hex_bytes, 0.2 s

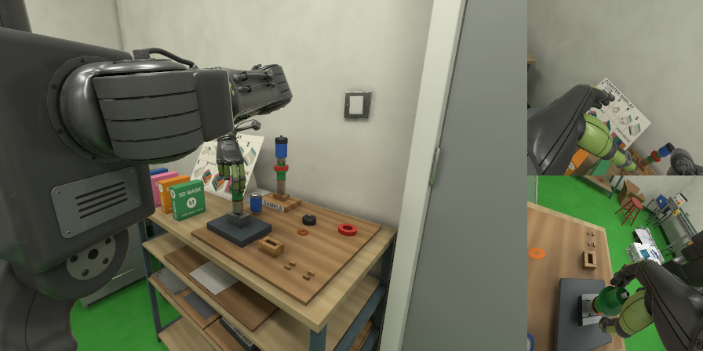R -85 247 729, 1 100 0, 26 0 -97, 57, tips 15 11 124, 24 82 125, 6 83 125, -9 40 62, -22 39 55. L -446 -7 844, 95 25 18, 17 3 -98, 96, tips 15 12 123, 21 -106 124, 4 -106 125, -13 -107 122, -28 -104 102. Base. Camera 1213, 0 29 96, 100 1 0

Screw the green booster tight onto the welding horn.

8077F880080480043C68C8008008008008008008008008007F47FC80C80280180D800800800800800800000800800800800800800800800800800800800800800800800800800
